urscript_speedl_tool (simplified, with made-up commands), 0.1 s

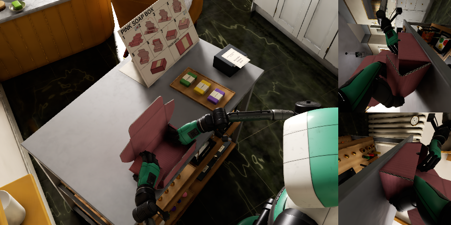R 13 1137 725, -58 60 55, -61 12 -78, 3, tips 15 36 124, 24 54 125, 3 54 124, -13 52 121, -27 52 109. L -110 1095 554, -49 59 64, -57 34 -75, 64, tips 15 -5 124, 20 -87 125, 4 -81 125, -13 -89 122, -27 -81 109. Base. Camera 1904, -1 81 59, 100 1 0

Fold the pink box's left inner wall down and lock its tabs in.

right: speedl(in_tool([0.000, 0.000, 0.000, 0.00, 0.00, 0.00]), a=5)
right: rq_move(255)
right: set_thumb([0.000, 0.000, 0.000])
right: set_index([0.000, 0.000, 0.000])
right: set_middle([0.000, 0.000, 0.000])
right: set_ring([0.000, 0.000, 0.000])
right: set_little([0.000, 0.000, 0.000])
left: speedl(in_tool([0.004, -0.022, 0.010, 0.00, 0.00, 0.00]), a=5)
left: rq_move(188)
left: set_thumb([0.010, -0.142, -0.031])
left: set_index([0.000, 0.070, 0.000])
left: set_middle([0.000, 0.040, 0.000])
left: set_ring([-0.002, 0.016, 0.000])
left: set_little([0.000, 0.000, 0.000])
set_base([0.000, 0.000, 0.00])
